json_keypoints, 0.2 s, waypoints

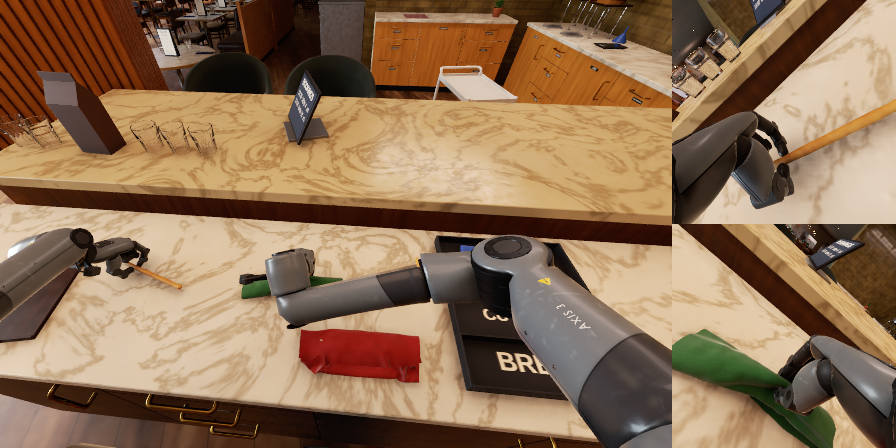R 506 144 41, 1 0 -100, 100 4 1, 0, tips 17 36 123, 24 52 124, 6 54 124, -14 59 121. L 512 610 17, 0 1 -100, -99 14 0, 2, tips 17 -32 107, 25 -57 108, 6 -45 63, -14 -42 56. Base. Head 6 46. Camera 131 8 645, 69 7 -72, 10 -100 0
{"right": {"points": [504.8, 144.4, 160.7, 495.6, 144.0, 40.7, 515.6, 144.7, 40.8], "thumb": [16.9, 36.1, 123.1], "index": [23.9, 51.8, 124.4], "middle": [5.6, 53.6, 124.2], "ring": [-13.7, 59.3, 120.6]}, "left": {"points": [511.2, 608.6, 137.5, 500.8, 611.1, 17.5, 522.5, 608.1, 17.5], "thumb": [16.5, -32.4, 107.1], "index": [24.8, -56.7, 108.2], "middle": [5.6, -45.0, 62.8], "ring": [-13.5, -42.5, 56.2]}, "base": [0.0, 0.0, 0.000], "head": [0.098, 0.799]}

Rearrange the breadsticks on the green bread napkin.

{"right": {"points": [505.0, 143.7, 164.6, 495.9, 143.2, 44.5, 515.8, 143.9, 44.6], "thumb": [17.9, 47.1, 120.1], "index": [23.9, 45.9, 122.5], "middle": [5.6, 50.6, 123.3], "ring": [-13.9, 59.5, 120.2]}, "left": {"points": [511.3, 608.9, 144.2, 501.9, 611.2, 24.2, 521.7, 608.4, 24.2], "thumb": [18.2, -37.8, 105.0], "index": [24.9, -52.2, 106.2], "middle": [5.6, -45.1, 62.8], "ring": [-13.4, -42.5, 56.1]}, "base": [0.1, 0.0, 0.000]}
